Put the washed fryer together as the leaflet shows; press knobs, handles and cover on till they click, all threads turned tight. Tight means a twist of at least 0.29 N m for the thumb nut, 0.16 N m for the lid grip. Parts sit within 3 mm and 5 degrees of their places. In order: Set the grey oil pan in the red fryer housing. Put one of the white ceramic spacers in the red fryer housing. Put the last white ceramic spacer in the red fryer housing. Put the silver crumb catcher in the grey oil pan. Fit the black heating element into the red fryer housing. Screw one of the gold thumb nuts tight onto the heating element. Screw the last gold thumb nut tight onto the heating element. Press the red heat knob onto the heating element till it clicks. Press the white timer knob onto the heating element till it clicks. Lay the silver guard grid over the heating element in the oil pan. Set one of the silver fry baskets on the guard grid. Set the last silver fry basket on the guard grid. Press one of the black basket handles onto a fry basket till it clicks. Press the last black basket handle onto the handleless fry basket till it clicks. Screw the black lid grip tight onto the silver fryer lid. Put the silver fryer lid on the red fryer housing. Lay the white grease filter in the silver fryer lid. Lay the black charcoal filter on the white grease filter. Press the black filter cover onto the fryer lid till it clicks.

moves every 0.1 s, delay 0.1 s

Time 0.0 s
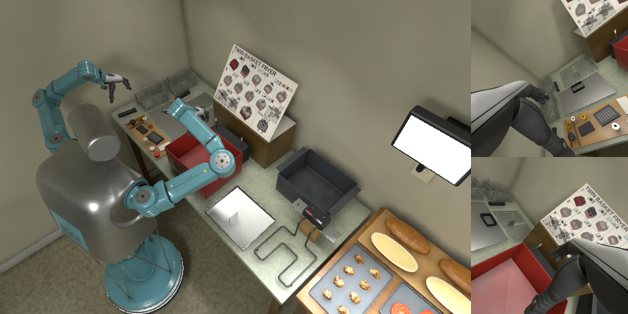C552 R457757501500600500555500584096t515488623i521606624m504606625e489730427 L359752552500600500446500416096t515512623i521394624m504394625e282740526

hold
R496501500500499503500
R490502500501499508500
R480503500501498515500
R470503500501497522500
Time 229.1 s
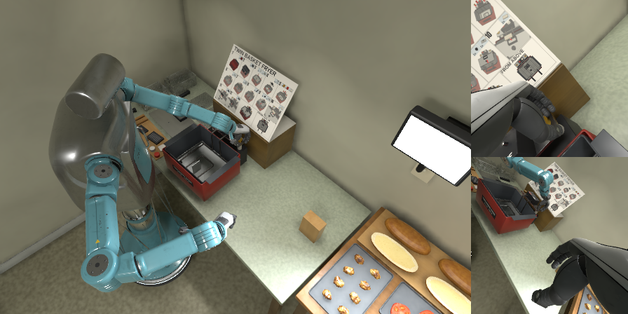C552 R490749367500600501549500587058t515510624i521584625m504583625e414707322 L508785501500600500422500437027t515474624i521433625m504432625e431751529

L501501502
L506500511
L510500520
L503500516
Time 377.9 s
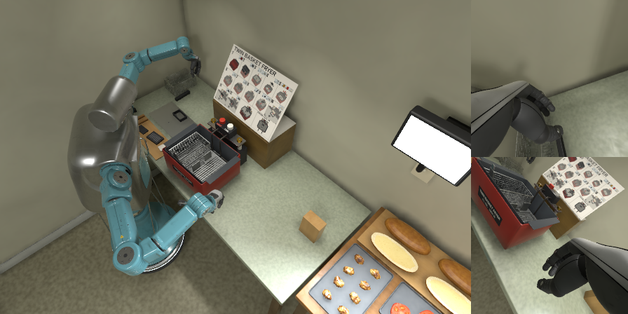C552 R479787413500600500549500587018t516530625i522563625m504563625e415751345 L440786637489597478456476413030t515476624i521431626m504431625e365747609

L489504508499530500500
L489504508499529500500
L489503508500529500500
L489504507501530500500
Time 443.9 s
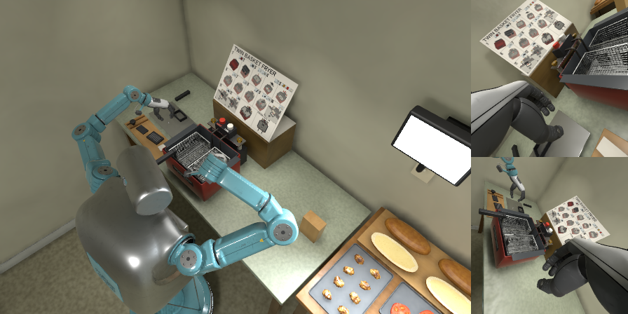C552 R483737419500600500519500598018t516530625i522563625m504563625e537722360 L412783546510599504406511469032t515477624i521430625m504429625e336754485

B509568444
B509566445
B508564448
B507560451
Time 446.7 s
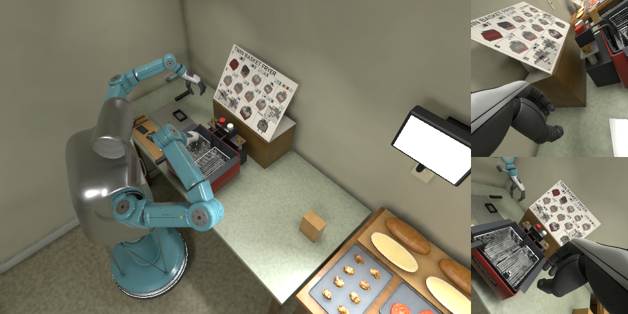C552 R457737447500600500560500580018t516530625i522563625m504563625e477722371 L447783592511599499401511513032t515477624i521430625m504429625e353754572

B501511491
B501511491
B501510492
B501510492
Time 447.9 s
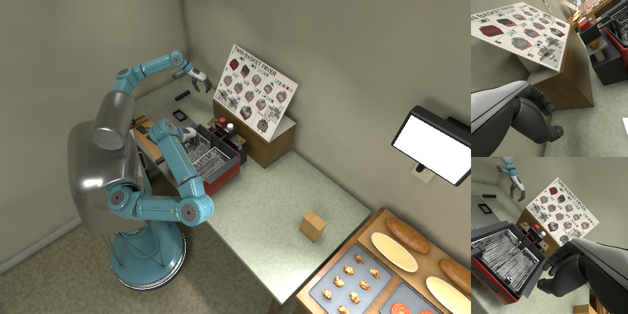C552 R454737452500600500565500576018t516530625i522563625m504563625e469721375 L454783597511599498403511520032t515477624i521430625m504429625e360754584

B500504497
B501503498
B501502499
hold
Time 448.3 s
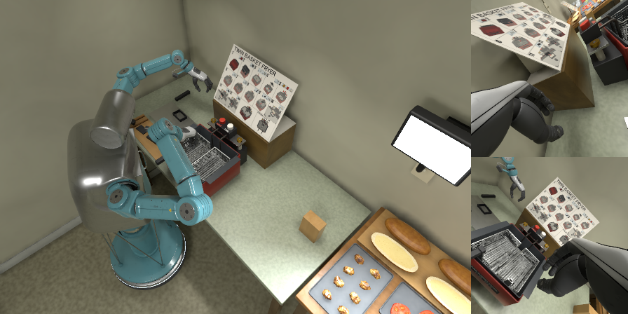C552 R454737453500600500566500575018t516530625i522563625m504563625e468721376 L455783598511599498403511520032t515477624i521430625m504429625e361754586

hold
B499500499
hold
B500501499
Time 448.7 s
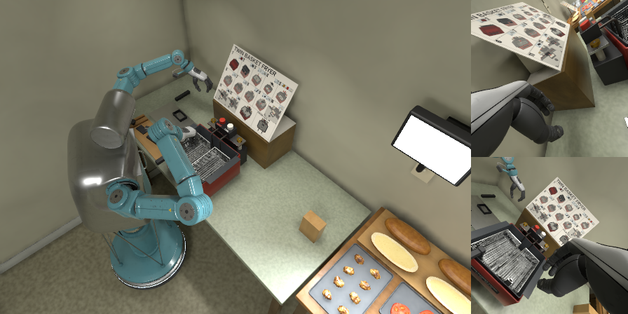C552 R454737452500600500566500575018t516530625i522563625m504563625e468721376 L455783598511599498403511521032t515477624i521430625m504429625e361754586

B501502499
B501502498
B500502498
B500503498
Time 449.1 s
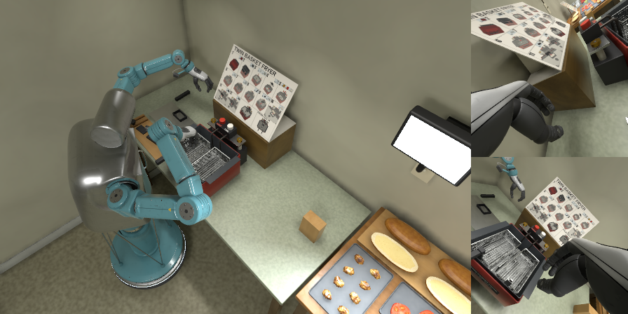C552 R454737453500600500566500575018t516530625i522563625m504563625e467721376 L456784598511599498403511521032t515477624i521430625m504429625e361754587

B500503498
B500503497
B500503497
B500504497
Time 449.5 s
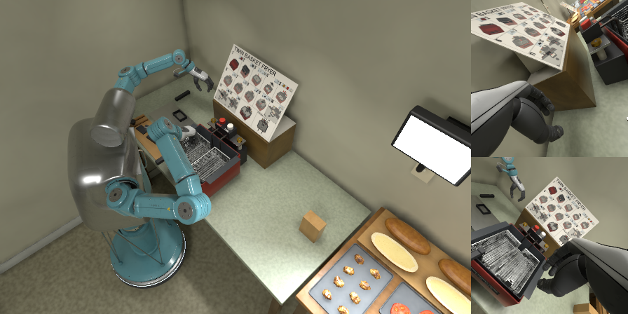C552 R453737453500600500567500575018t516530625i522563625m504563625e467721376 L457783599511599498403511522032t515477624i521430625m504429625e362754588

B500504497
B501504497
B501504497
B500505496
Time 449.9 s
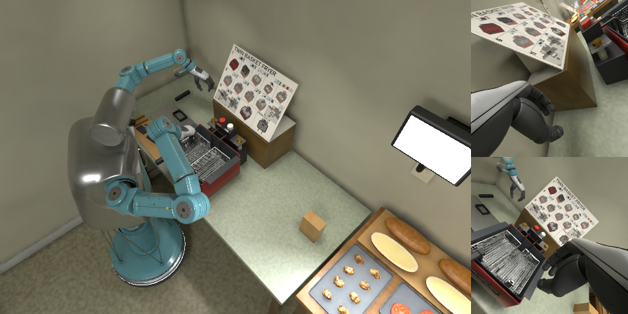C552 R453737454500600500567500574018t516530625i522563625m504563625e465721377 L458783600511599498403511523032t515477624i521430625m504429625e363754589

B500505496
B500505496
B501505496
B501505495
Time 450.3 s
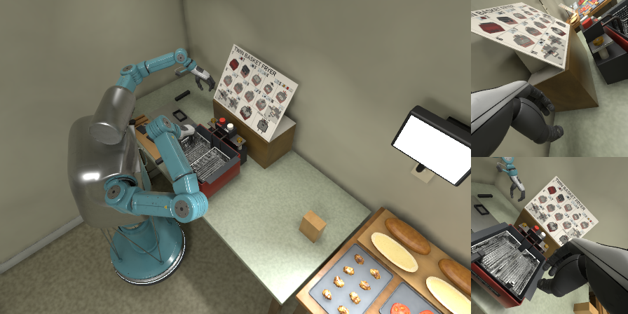C552 R452737455500600500568500573018t516530625i522563625m504563625e464721378 L459783600511599498403511524032t515477624i521430625m504429625e364754591

B500505495
B500506496
B500506496
B501505496
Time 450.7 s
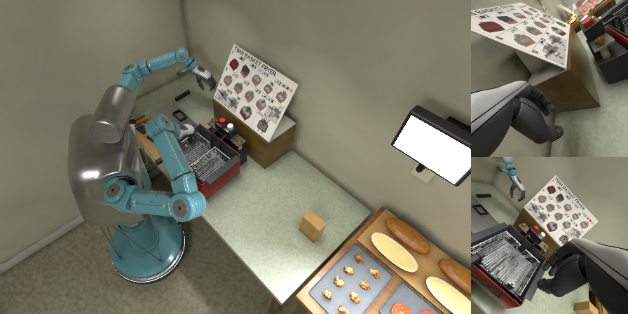C552 R452737456500600501569500572018t516530625i522563625m504563625e462721379 L460783601511599498404511525032t515477624i521430625m504429625e365754594

B501505496
B501505496
B500505495
B500505495
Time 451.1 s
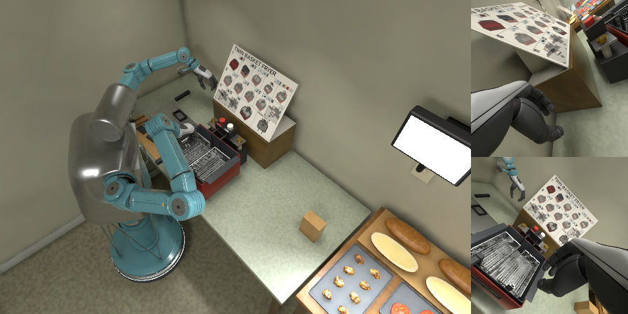C552 R452737457500600500570500571018t516530625i522563625m504563625e461721380 L462783602511599498404511526032t515477624i521430625m504429625e367754596

B500505496
B500505496
B501505496
B501505496
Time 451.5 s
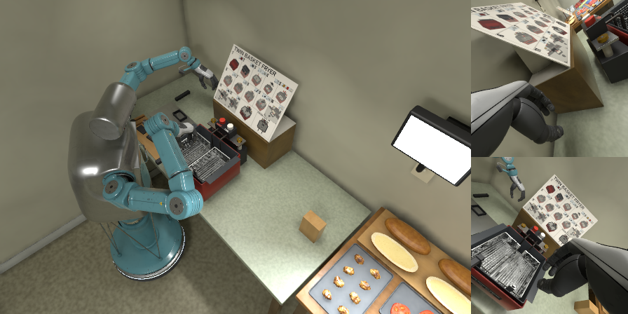C552 R451737458500600500571500570018t516530625i522563625m504563625e460721380 L463783603511599497405511528032t515477624i521430625m504429625e368754598

B500505497
B500504497
B500504497
B500503497
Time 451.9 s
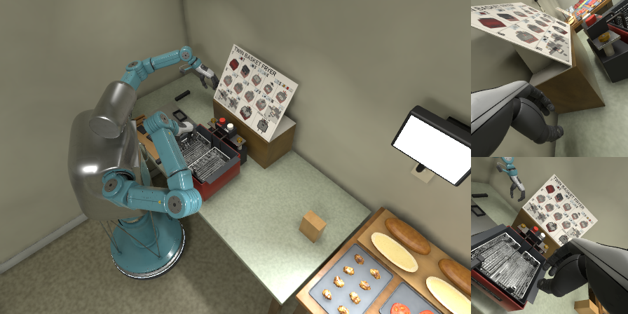C552 R451737459500600500572500570018t516530625i522563625m504563625e458721381 L464783604511599497405511529032t515477624i521430625m504429625e369754600

B500503497
B501503497
B501503498
B500503498
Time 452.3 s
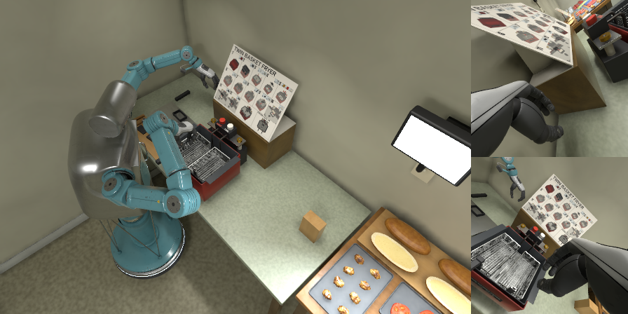C552 R450737460500600500572500569018t516530625i522563625m504563625e457721382 L465783604511599497405511529032t515477624i521430625m504429625e370754601

hold
B500502499
B500501499
hold
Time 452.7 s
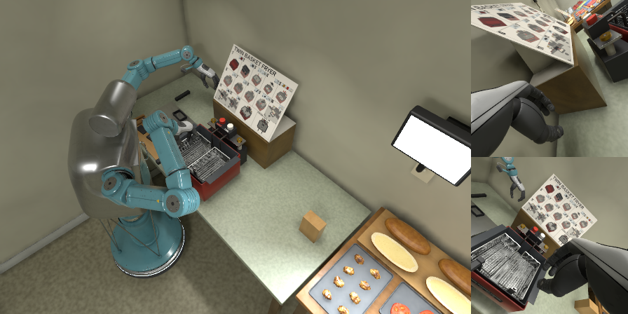C552 R450737460500600501573500569018t516530625i522563625m504563625e457721382 L466783605511599497405511530032t515477624i521430625m504429625e371754602

B500501499
hold
B501506495
B502517486
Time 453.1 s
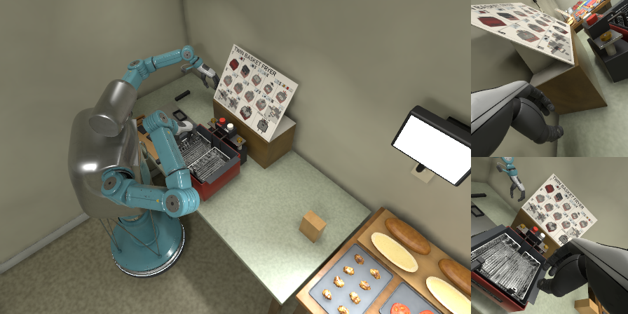C552 R450737460500600500573500568018t516530625i522563625m504563625e457721382 L466783605511599497405511530032t515477624i521430625m504429625e371754602

B502527478
B502526479
B501515489
hold
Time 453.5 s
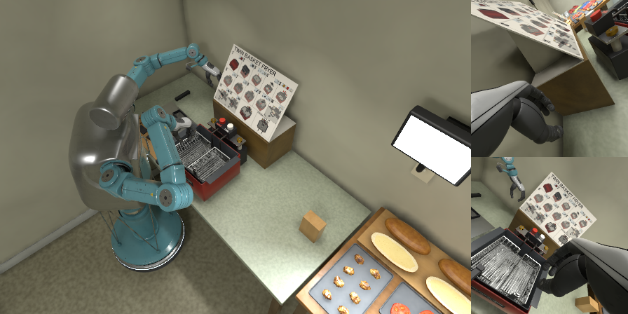C552 R448737466500600500577500564018t516530625i522563625m504563625e451722386 L472784609511599496407511535032t515477624i521430625m504429625e377754611

hold
hold
hold
hold
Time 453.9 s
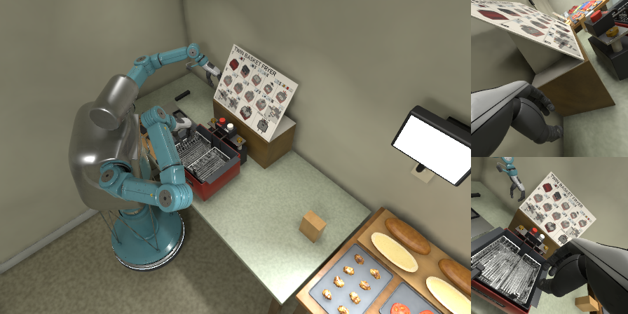C552 R448737465500600500577500564018t516530625i522563625m504563625e450721387 L473783608511599496407511535032t515477624i521430625m504429625e377754611

hold
hold
hold
L492501505500502500500
L483503511500504501500
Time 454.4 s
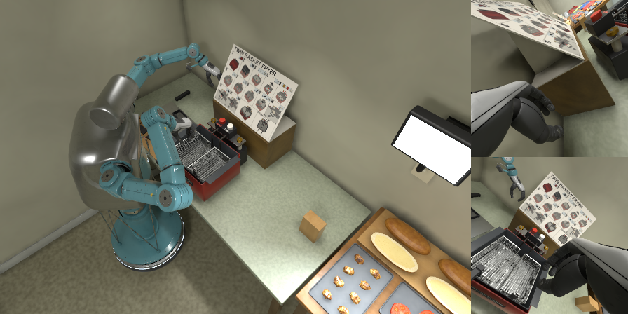C552 R448737465500600500577500564018t516530625i522563625m504563625e450721387 L473783609511599496407511535032t515477624i521430625m504429625e377754611

L470506519501506502500
L461510525501509502500
L455513528501510502500
L454516528501510503500
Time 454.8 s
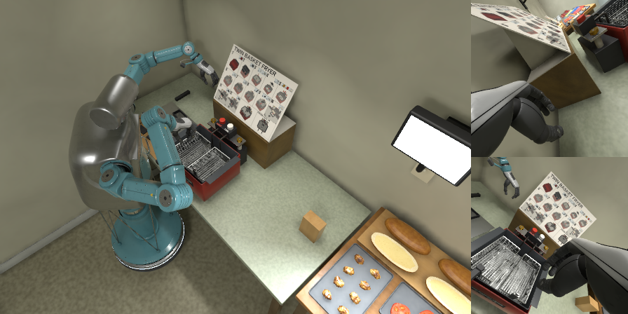C552 R449737465500600501577500564018t516530625i522563625m504563625e450722387 L461786616508600497410509544032t515477624i521430625m504429625e369751612

L455518528501510503500
L456519528501511503500
L456520528502510503500
L457523527502510502500
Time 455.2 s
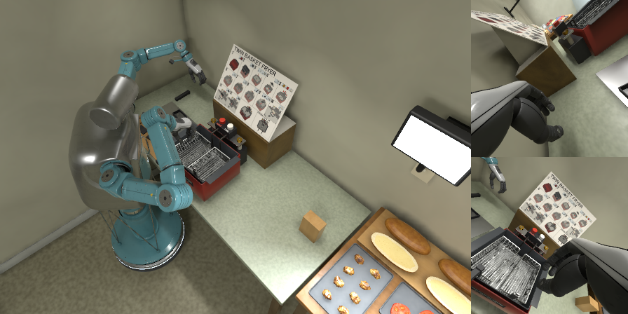C552 R448737465500600501577500564018t516530625i522563625m504563625e450722387 L442793628505600497418505557032t515477624i521430625m504429625e360747612

L461530524501509502500
L466538521501508502500
L470542518502507502500
L473541516502506502500
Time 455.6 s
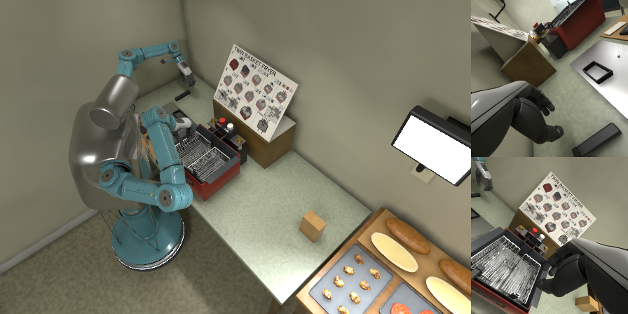C552 R448737465500600501577500564018t516530625i522563625m504563625e450722387 L425806638502600498426502567032t515477624i521430625m504429625e357746612

L483526510501504501500
hold
L500501500
hold
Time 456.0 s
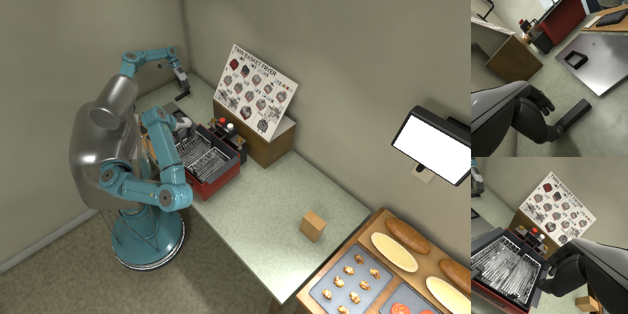C552 R449737465500600500577500564018t516530625i522563625m504563625e450722387 L417817643501600500430501571032t515477624i521430625m504429625e359749612

hold
L501504499
L501509498500499501500
L501517498
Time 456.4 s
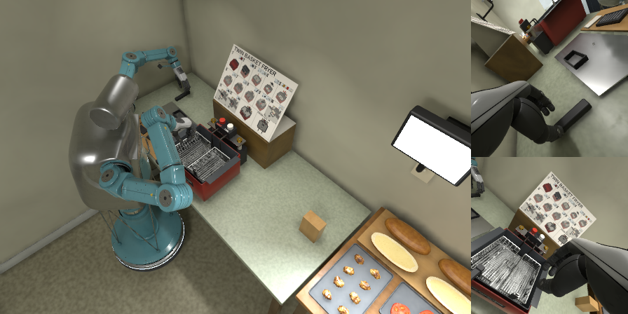C552 R448737465500600500577500564018t516530625i522563625m504563625e450721387 L418818643500600500430500571032t515477624i521430625m504429625e359749612

L501522499
L500522500
L500517500
L499509500
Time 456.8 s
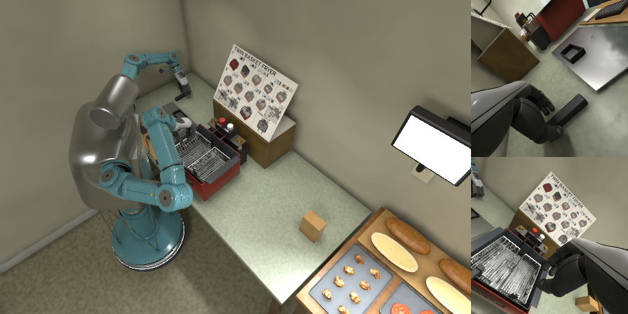C552 R448737465500600500577500564018t516530625i522563625m504563625e450721387 L418826642500600500429500571032t515477624i521430625m504429625e361753612

L500503499
hold
hold
Lt500497500i500503500m500502500
Lt500495500i500505500m500508500
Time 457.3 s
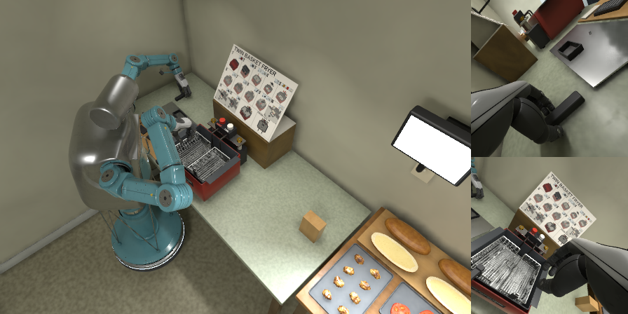C552 R448737465500600500577500564018t516530625i522563625m504563625e450721387 L418828642499600500429500571032t515477624i521430625m504429625e362754612

Lt500495500m500510500
Lt500495500i500505500m500504500
Lt500496500i500505500m500504500
Lt500500499i501500500m499500500
